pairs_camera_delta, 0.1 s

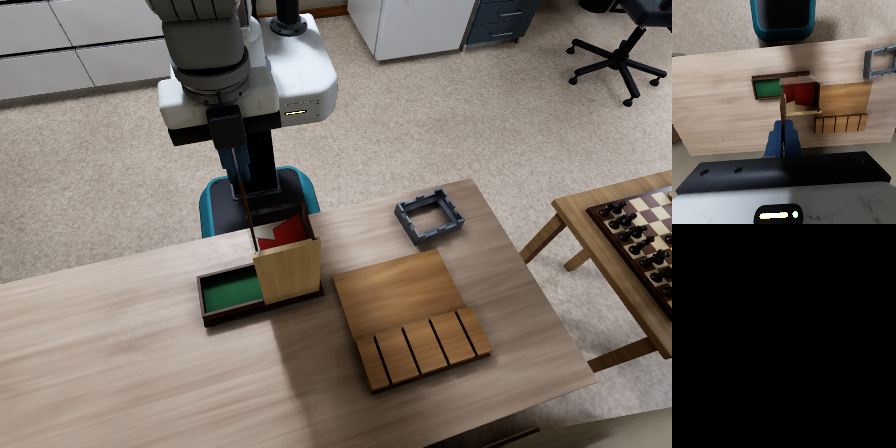R -120 -65 476, -4 59 81, 95 -22 20, 3. Base. Camera 709, 5 -54 -84

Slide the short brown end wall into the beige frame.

position x=-1 y=+2 z=+5 rotation rx=-0.1 ry=+0.0 rz=+0.0 grip=-3 | base forward=+0 left=+0 turn_left=+0.0
